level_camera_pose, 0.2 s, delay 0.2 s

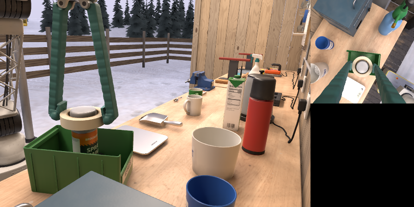R -177 192 554, 0 100 1, -99 0 14, 110. Camera 385, 1 28 96, 100 -3 0
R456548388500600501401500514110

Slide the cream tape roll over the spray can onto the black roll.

R456567388500600500401500514097
